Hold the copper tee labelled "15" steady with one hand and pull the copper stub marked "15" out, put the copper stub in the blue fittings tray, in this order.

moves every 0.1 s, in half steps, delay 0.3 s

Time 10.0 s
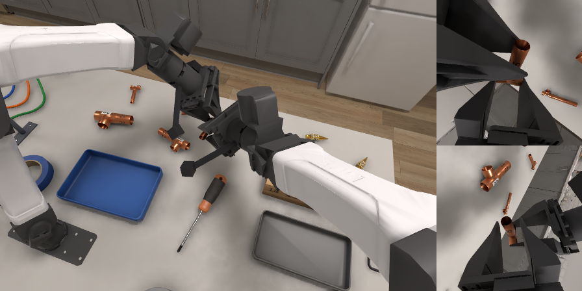C557 R491620337458558569455420540024 L499619345564576511426558533038

hold
R490502487495492504500 L511488522509496494500
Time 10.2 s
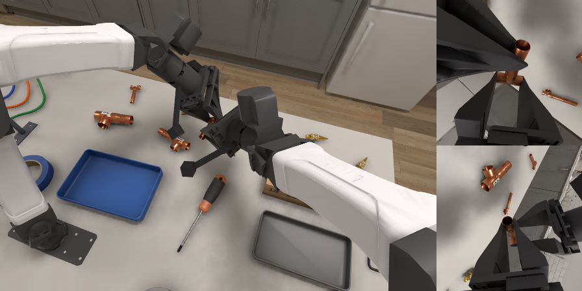C557 R491620336458559569455420540014 L499619346564576511425558533038

R480508467487486505500 L517484543520492492500
R473512453481480506500 L524476559528490489500
R468514442475474501500 L529470573533488485500
R466516436468472495500 L530468576535488484500
R466518432464472491500 L534466579536486483500
R467518427462472485500 L534464579538486483500
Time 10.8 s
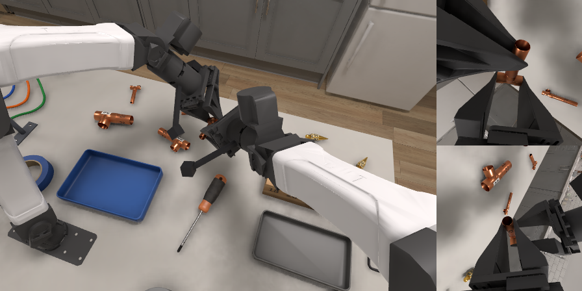C557 R491620336457559568454421540014 L499619346564576512425558533038

R467520423461472483500 L537464578
R475522426462476481500 L535464566
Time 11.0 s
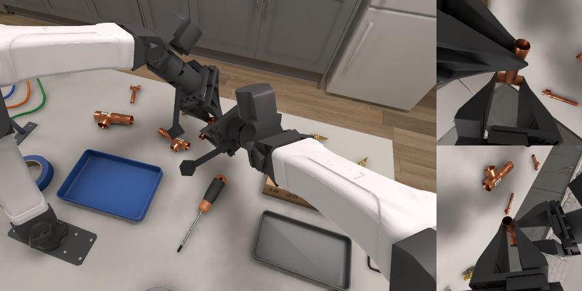C557 R490620336458562566452423542014 L499619347564576513425558533038

R496522448470488473500 L518480536
R505518464479494474500 L507494512505498496500
